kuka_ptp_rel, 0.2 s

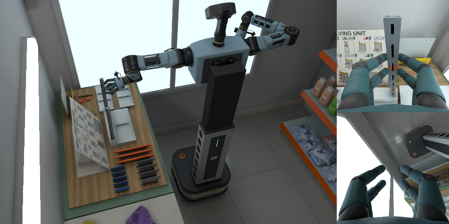R joints 34 94 -29 131 99 -85 -111, 357 -314 345, 6 12 -99, -87 50 1, 30, tips 19 -23 131, 19 24 131, -19 23 131, -19 -24 131. L joints 39 103 -92 119 9 -94 -126, 227 666 263, 0 96 -26, 100 0 -2, 17, tips 19 16 130, 19 -17 130, -19 -16 131, -19 17 130. Torso joints 865. Base. Camera -1281 715 1611, 65 -21 -73, -29 -96 2

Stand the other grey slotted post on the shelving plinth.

R: PTP_REL {A1 -0.02, A2 0.38, A3 -0.13, A4 0.00, A5 0.19, A6 0.34, A7 -0.23}
R: GRIP(30.6)
L: PTP_REL {A1 -0.01, A2 0.06, A3 0.00, A4 0.19, A5 -0.03, A6 -0.15, A7 0.04}
L: GRIP(25.6)
L: SET_thumb({thumb_x -0.4, thumb_y 5.8, thumb_z 0.5})
L: SET_index({index_x 0.0, index_y -5.0, index_z 0.3})
L: SET_middle({middle_x 0.0, middle_y -5.9, middle_z 0.5})
L: SET_ring({ring_x 0.0, ring_y 5.9, ring_z 0.3})
